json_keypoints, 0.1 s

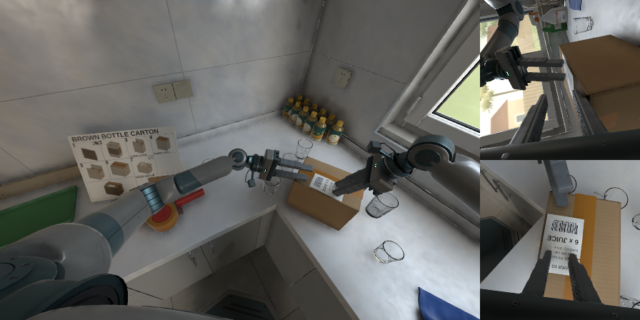R 548 -256 186, 15 40 -90, 93 -36 0, 32. L 579 -141 206, 5 -99 -12, 5 12 -99, 47. Base. Head 12 46. Camera 131 14 697, 68 14 -72, 21 -98 0
{"right": {"points": [529.0, -304.5, 294.3, 523.3, -247.0, 185.9, 571.9, -265.8, 185.9]}, "left": {"points": [572.3, -22.0, 220.2, 580.1, -137.0, 173.0, 577.1, -145.0, 239.4]}, "base": [0.0, 0.0, 0.000], "head": [0.208, 0.803]}

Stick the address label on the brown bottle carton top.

{"right": {"points": [530.3, -303.6, 290.0, 524.1, -246.6, 181.4, 572.8, -265.5, 181.2]}, "left": {"points": [583.4, 46.9, 263.3, 592.0, -66.0, 203.1, 587.8, -77.8, 292.6]}, "base": [0.0, 0.1, 0.000]}
